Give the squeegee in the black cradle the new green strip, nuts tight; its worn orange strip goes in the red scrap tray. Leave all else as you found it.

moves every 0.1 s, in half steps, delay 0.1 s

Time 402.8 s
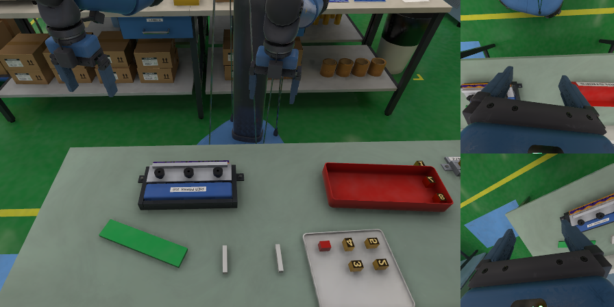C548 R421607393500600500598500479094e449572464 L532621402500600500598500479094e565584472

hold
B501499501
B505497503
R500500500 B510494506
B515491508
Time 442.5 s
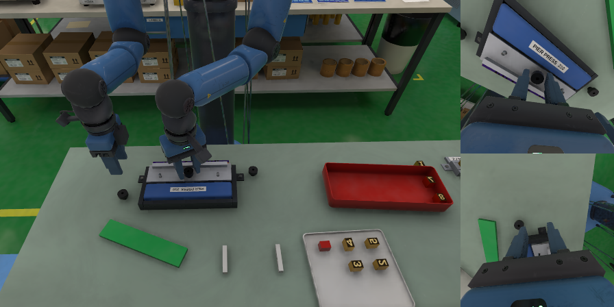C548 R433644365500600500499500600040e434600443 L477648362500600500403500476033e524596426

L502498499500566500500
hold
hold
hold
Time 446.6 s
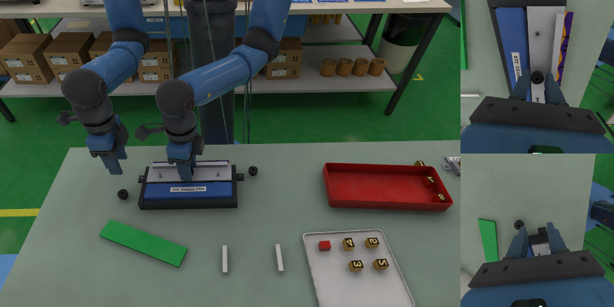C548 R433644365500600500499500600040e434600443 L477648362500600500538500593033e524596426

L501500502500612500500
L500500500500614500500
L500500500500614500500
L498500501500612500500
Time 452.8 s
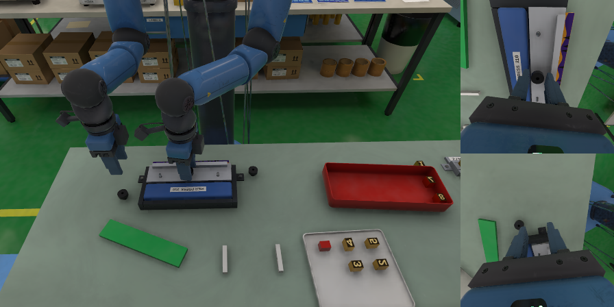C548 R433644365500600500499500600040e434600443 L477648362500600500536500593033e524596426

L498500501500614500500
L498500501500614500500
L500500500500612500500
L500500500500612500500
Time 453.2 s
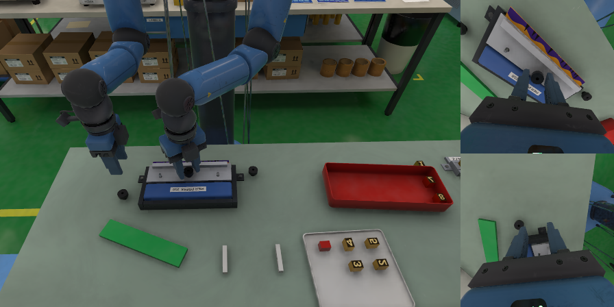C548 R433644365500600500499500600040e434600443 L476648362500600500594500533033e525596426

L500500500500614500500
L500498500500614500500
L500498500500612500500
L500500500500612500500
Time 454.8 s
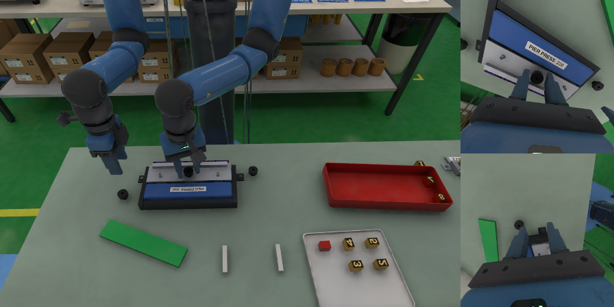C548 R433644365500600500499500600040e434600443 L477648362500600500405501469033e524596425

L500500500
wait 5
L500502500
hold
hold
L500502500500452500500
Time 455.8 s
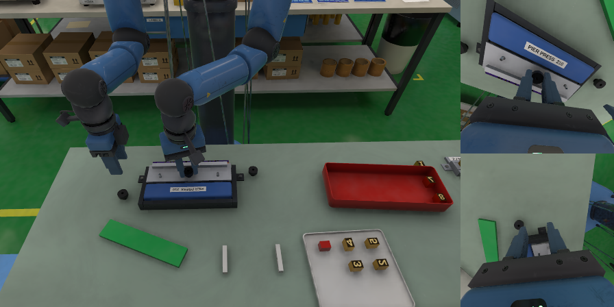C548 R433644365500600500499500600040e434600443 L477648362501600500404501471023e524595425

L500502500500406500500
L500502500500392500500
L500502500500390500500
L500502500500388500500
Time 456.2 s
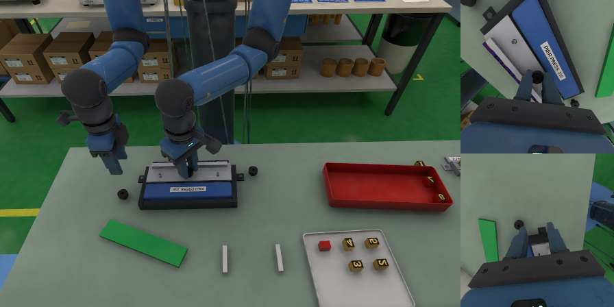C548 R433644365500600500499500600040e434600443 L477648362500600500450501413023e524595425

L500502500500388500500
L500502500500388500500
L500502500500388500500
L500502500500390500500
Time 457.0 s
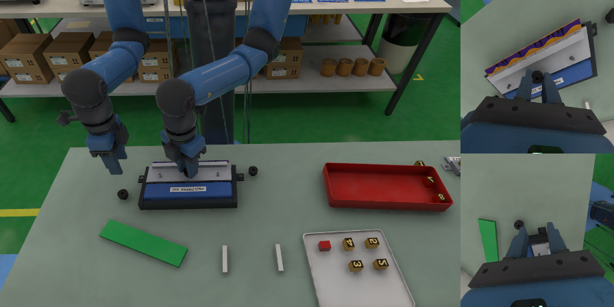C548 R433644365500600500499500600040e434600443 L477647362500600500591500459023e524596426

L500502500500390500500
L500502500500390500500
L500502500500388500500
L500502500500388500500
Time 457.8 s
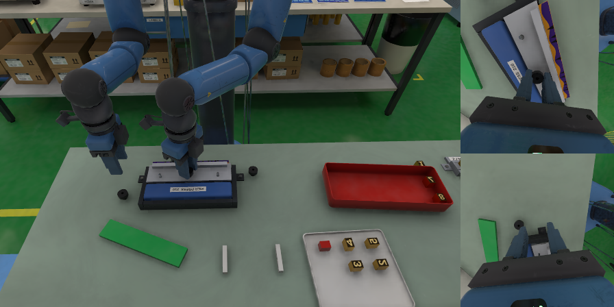C548 R433644365500600500499500600040e434600443 L477647362500600500542500591023e524596426

L500502500500396500500
L501498502500434500500
L501494502500476500500
hold
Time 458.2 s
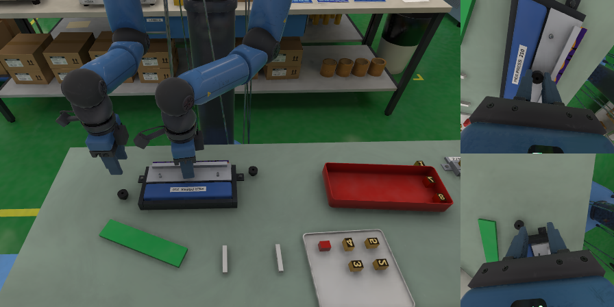C548 R433644365500600500499500600040e434600443 L477647362500600500483500599023e524596426

hold
hold
R508498502500500500492 L500488500
R517498503 L504478499500502500500
R532500505 L524476496500504500500
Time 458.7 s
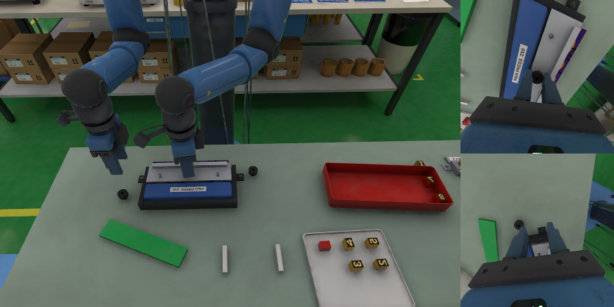C548 R434643365500600500499500600040e434600444 L477645362500600500483500599023e524596426

R546500507 L546480493500506500500
R562500509 L573488489500508500500
R574500510 L594496485502508499500
R580500511 L602500483502508499500
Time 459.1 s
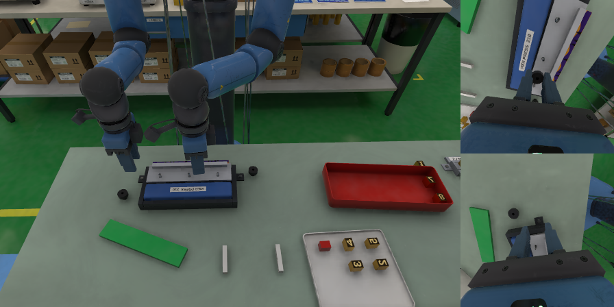C548 R443644366500600500499500600032e435600444 L486642360500600500488500599023e528597427

R583498511 L602500483500508500500
R583498511 L598504484500508500500
R580500511 L589514485499508498500
R574506510 L568536490499508498500
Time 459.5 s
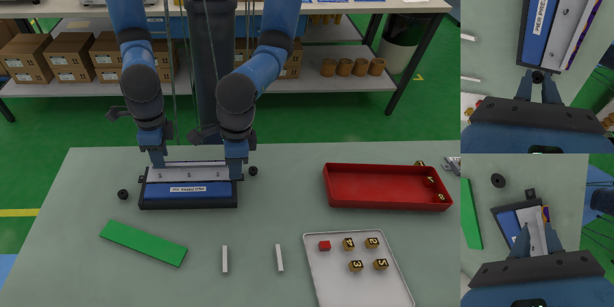C548 R463644369499600500499500600032e438600442 L511642356499600500494500600023e536598431

R566512508 L544556494499506498500
R545520506 L521556495499504498500
R527526504 L506546498
R511528502 L500534500500502500500
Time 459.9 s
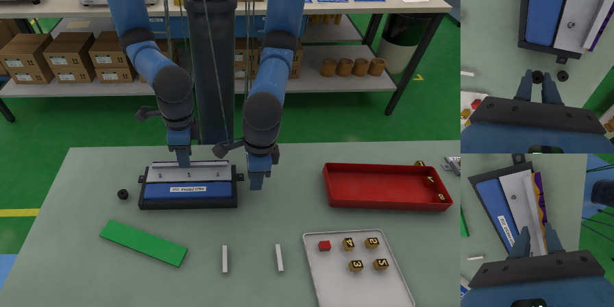C548 R476647370499600500499500600032e440600441 L519653354500600500499500600023e538599432

R503522501 L498524501
R498512501 L500512500
R500504500
hold
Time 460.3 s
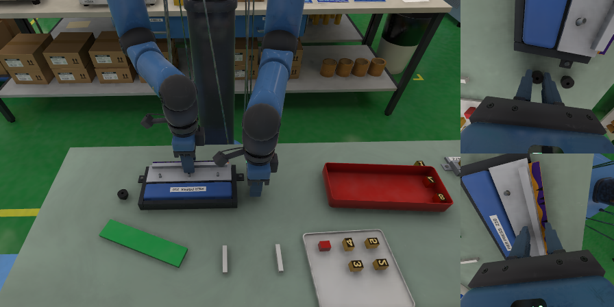C548 R476651370500600500499500600032e440600441 L519658354500600500499500600023e538599432

R500500500500498500468 L501500502500500500517
hold
hold
hold
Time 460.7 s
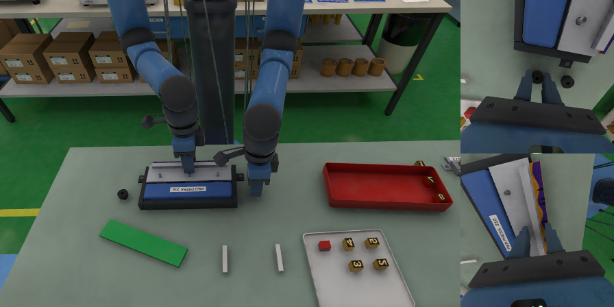C548 R477651370500600500498500600032e440600441 L519658355500600500499500600023e538599432

hold
hold
hold
hold
R501492502 L500488500
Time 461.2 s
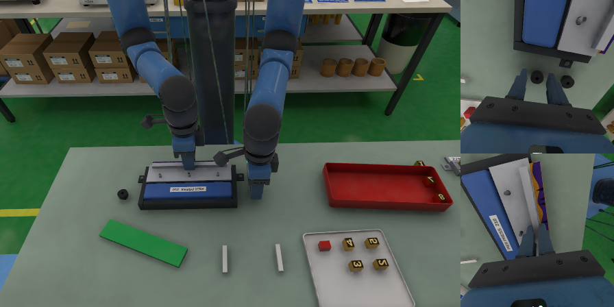C548 R476651370500600500498500600012e440600441 L519658355500600500499500600040e538599432

R500484500 L498474501
R500472500 L496462501
R498464501 L492454503500500500520
R480464506 L482448505
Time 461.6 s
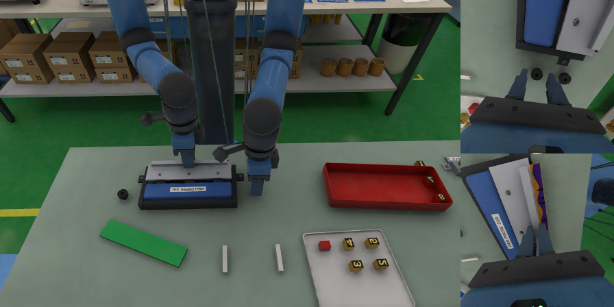C548 R476647370500600500498500600012e440600441 L519652355500600500499500600040e538599432

R457470512 L468450510
R433482519 L451466514
R415492521 L437482518
R406498525 L431494520
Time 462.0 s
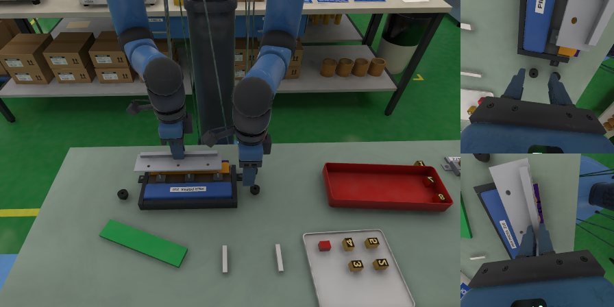C548 R466642373500600500498500600012e436601447 L511643357500600500499500600060e536599432

R404498526500500500500 L430498521
R406498525 L430500521
R406500525 L430500521
R406500525 L433500522
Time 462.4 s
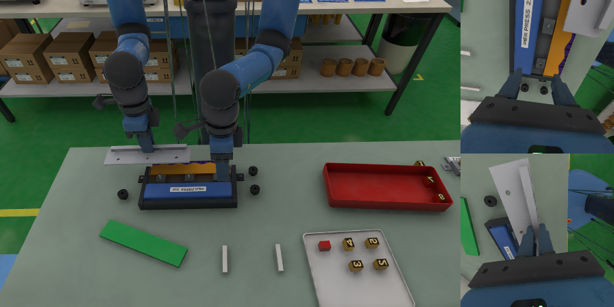C548 R445642379501600500498500600012e434600458 L495642362500600500499500600060e532598431

R404500526 L433498522
R406504525 L430498521
R411514522 L431500520
R434534516 L439502517
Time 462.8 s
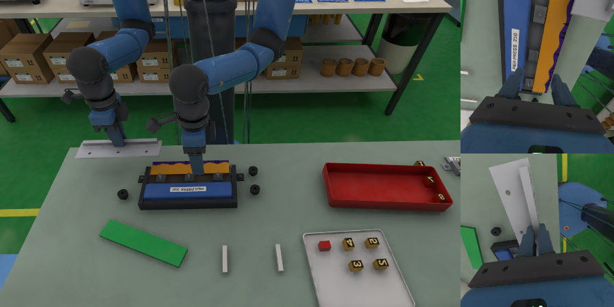C548 R427642384501600500498500600012e436600462 L482642366500600500499500600060e528597430

R461552510 L447502514
R482554505 L459508514
R494546502 L470510509
R500534500 L482514505
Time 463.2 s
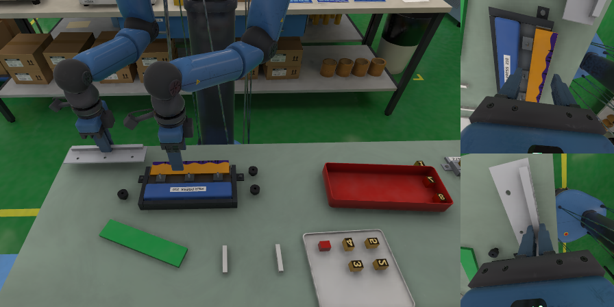C548 R417653387500600500498500600012e438600464 L469644370500600500499500600060e522596428

R503526501 L492514503
R501516502 L497510502
R500510500500500500521
hold
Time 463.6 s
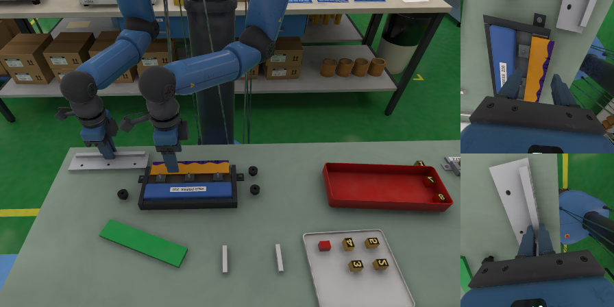C548 R417659387500600500498500600012e438600464 L467646370500600500499500600060e522596428

hold
hold
hold
hold
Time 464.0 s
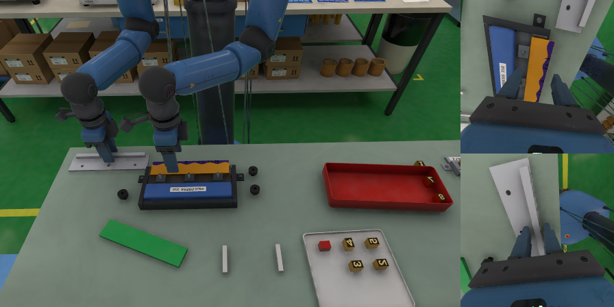C548 R417659387500600500498500600033e438600464 L467646370500600500499500600060e522596428

hold
hold
R500488500 L503520501
R502472499 L504538502
R504452492 L504538502500498500500
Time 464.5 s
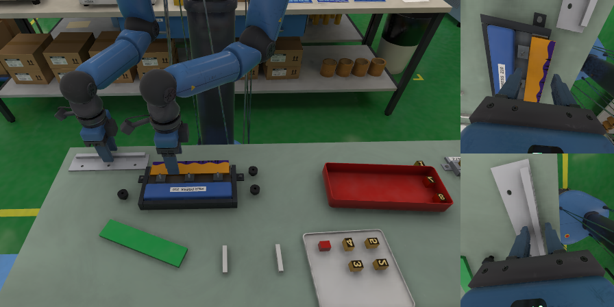C548 R417656387500600500498500600033e438600464 L467650371500600500499500600060e522596429

R510438479500500500536 L500526500
R521448449500502500500 L500516500
R532468423500506500500 L500510500500500500460
R539486408500512500500 L499506498500500500460
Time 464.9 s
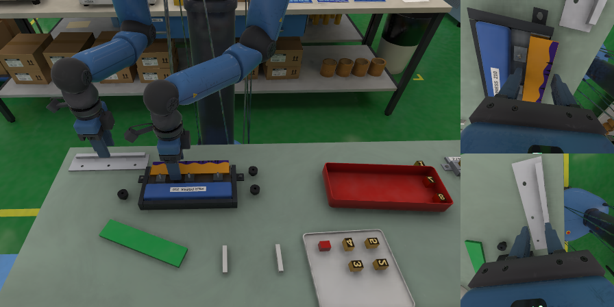C548 R421646377500600500500500600033e435601454 L468655371500600500498500600060e522596429

R541496404500518500500 L499502498500500500460
R543500403500522500500
R543498403499526498500 L501498502500500500460
R543498403499526498500 L501498502500500500490
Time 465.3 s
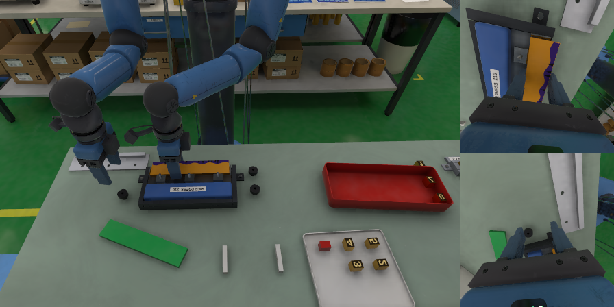C548 R430646355500600500517500599068e434599434 L467655370500600500498500600044e522596429

R543498403500526500500 L500498500500500500490
R541500404498524501500 L500500500500500500490
R539502408497520499500
R534510421499514498500
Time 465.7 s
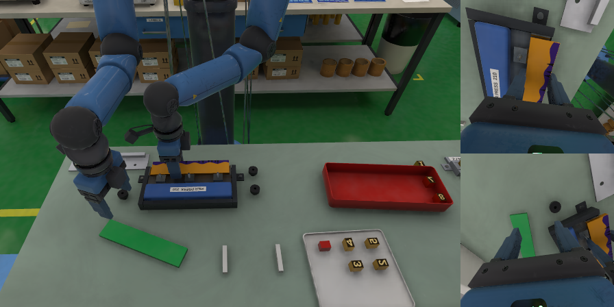C548 R438646336499600500532500595069e435595418 L467655371500600500498500600044e522596429

R526520442499508498500
R515528468
R505528487
R501518497
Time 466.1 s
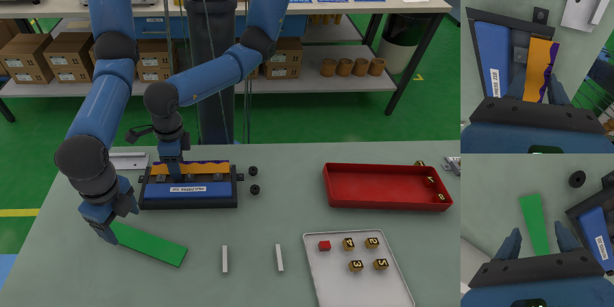C548 R443651325500600500538500593069e437588405 L468655370500600500498500600044e522596429

hold
hold
hold
hold
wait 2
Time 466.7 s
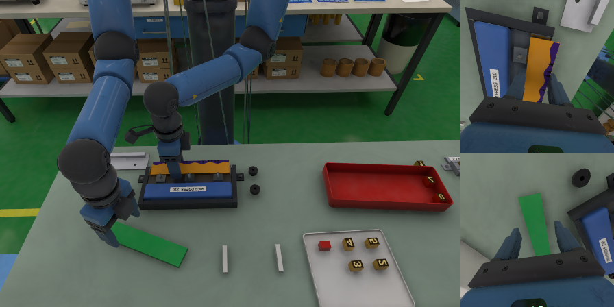C548 R443652325500600500537500593069e437588405 L467655371500600500498500600044e522596429

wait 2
R500506500 L500474500
R499516498501500502500 L504452499
R499526498 L519448496
R501532497 L539456497
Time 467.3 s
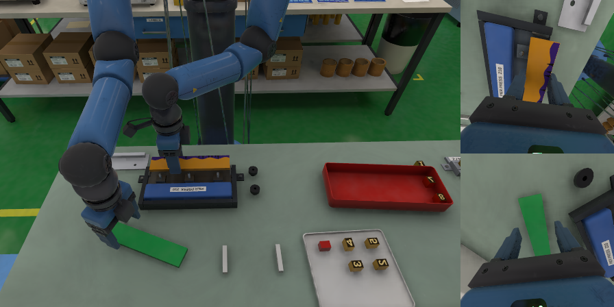C548 R443656325500600500537500593069e438587404 L469647370500600500498500600044e523596429

R502530499 L566472494
R500522500498498501460 L587488489
R500512500498498501460 L596498488
R501504502500500500460 L597500490
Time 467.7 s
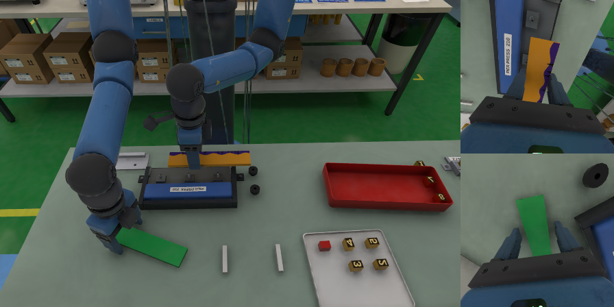C548 R443661325499600500537500593069e438587403 L486644368499600500498500600044e531598433

L597500490502502499500
R500498500500500500460 L595498491
R500498500500500500460 L596498488499502498500
R500498500500500500490 L597500490499504498500
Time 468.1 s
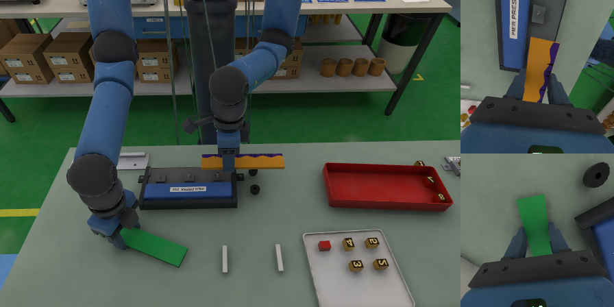C548 R443661325499600500537500593044e438587403 L508644365499600500500500600044e538600438

R500498500500500500490 L597500490
R500498500500500500490 L596500488499502498500
L598500487499504498500
L597500490
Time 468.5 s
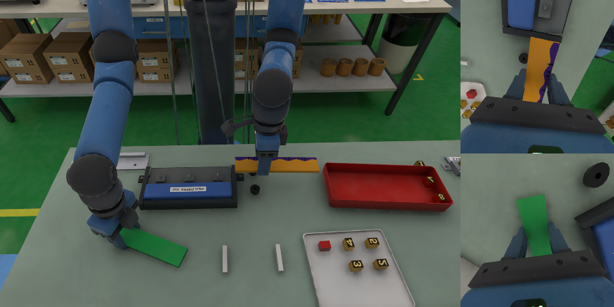C548 R443661325499600500537500593044e438587403 L529644363499600500503500600044e541600440

L597498490501502497500
L596498488501504497500
L596500488
L596500488499502498500
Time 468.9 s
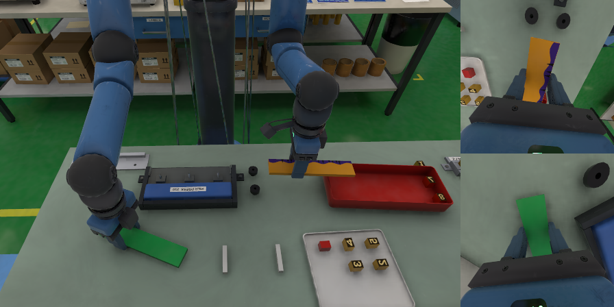C548 R443661325499600500537500593044e438587403 L550644360499600500505500600044e543600438

L598498487499502498500
L599498489
L598498487502502499500
L596500488
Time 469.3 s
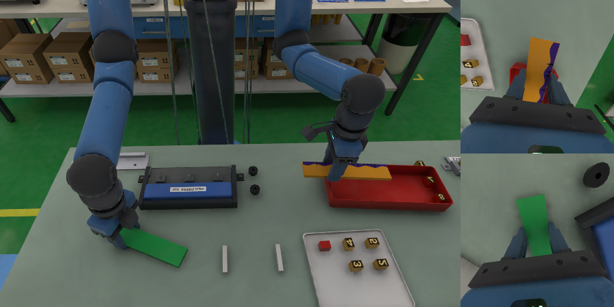C548 R443661325499600500537500593044e438587403 L569644358499600500506500600044e546599434

L593506487499502498500
L584518489
L560536493
L534552496
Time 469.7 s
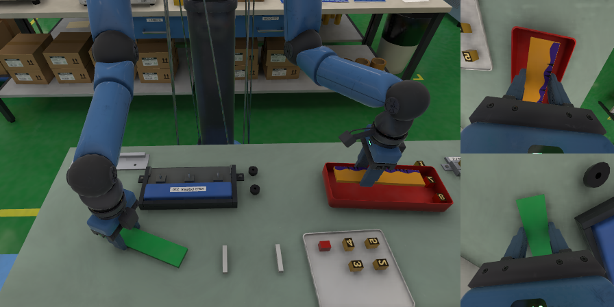C548 R443661325499600500537500593044e438587403 L588647355499600500507500600044e553597427

L513554498
L502546499
L498532501
L498520501500500500511
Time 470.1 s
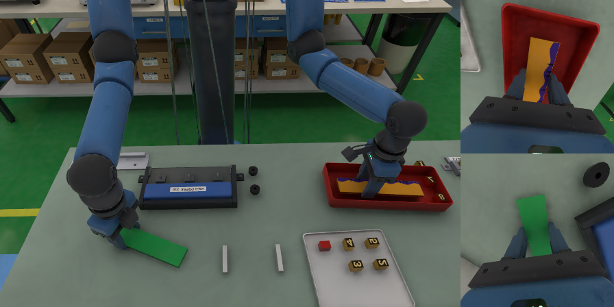C548 R443661325499600500537500593044e438587403 L591658355500600500507500600044e554597426

hold
hold
L500498500
hold
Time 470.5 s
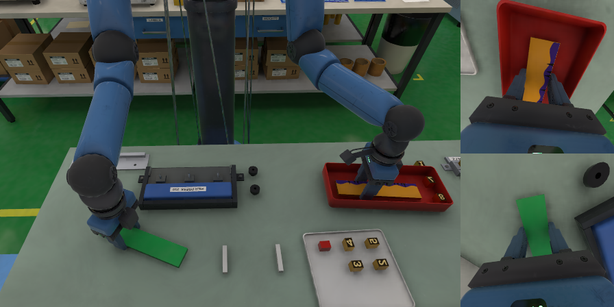C548 R443661325499600500537500593044e438587403 L591660355500600500507500600054e554597426

hold
hold
hold
R500494500 L500476500
R500484500 L498452501
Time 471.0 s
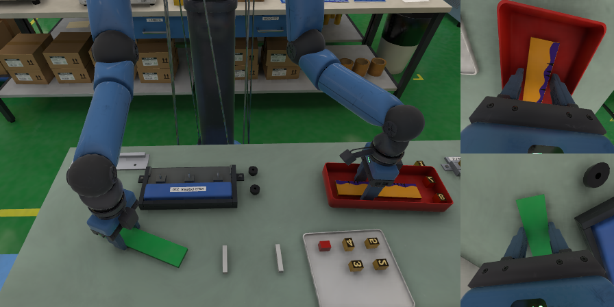C548 R443660325499600500537500593044e438587403 L591658355500600500507500600055e554597426

R500470500 L488432501
R501458504 L474426501500500500487
R505440514 L448444499
R515430529 L424470499
